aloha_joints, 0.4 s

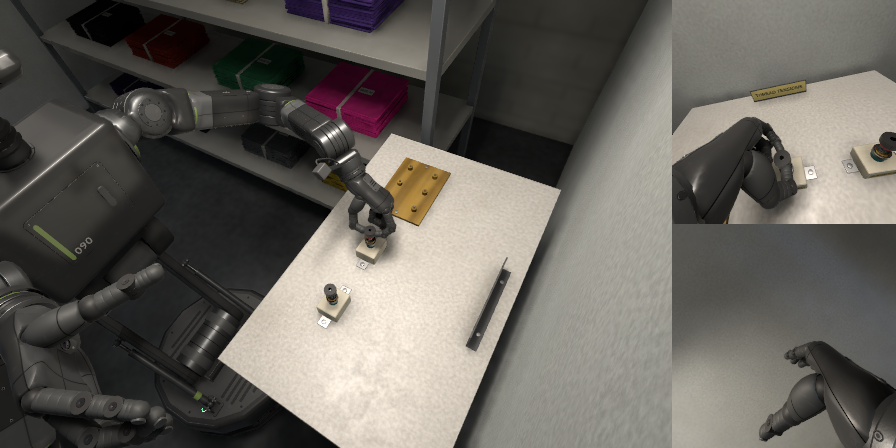R joints 70 22 -27 124 9 -86 126, 523 -114 1365, 73 68 10, 68 -74 4, 96, tips 15 -12 123, 21 106 124, 4 106 125, -13 107 122, -28 104 102. L joints 28 59 -20 110 60 -63 46, 497 300 932, 6 -42 -91, -99 -15 0, 10, tips 18 -29 106, 18 -63 108, 7 -45 63, -10 -43 56, -22 -42 51. Torso joints 294. Base. Camera 736 -116 1652, -36 46 -81, 86 49 -11
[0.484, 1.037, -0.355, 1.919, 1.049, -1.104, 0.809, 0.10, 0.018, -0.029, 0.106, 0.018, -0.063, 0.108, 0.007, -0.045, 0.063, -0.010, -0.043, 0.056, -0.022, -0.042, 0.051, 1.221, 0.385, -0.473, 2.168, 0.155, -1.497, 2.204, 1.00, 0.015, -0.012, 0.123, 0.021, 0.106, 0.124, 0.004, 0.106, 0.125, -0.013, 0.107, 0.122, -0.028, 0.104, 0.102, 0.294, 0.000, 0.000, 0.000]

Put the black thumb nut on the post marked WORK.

[0.487, 1.039, -0.354, 1.930, 1.040, -1.110, 0.819, 0.00, 0.017, -0.035, 0.105, 0.019, -0.055, 0.104, 0.007, -0.045, 0.063, -0.010, -0.043, 0.056, -0.021, -0.041, 0.052, 1.220, 0.386, -0.472, 2.171, 0.156, -1.498, 2.204, 1.00, 0.015, -0.012, 0.123, 0.021, 0.106, 0.124, 0.004, 0.106, 0.125, -0.013, 0.107, 0.122, -0.028, 0.104, 0.102, 0.295, 0.000, 0.000, 0.000]
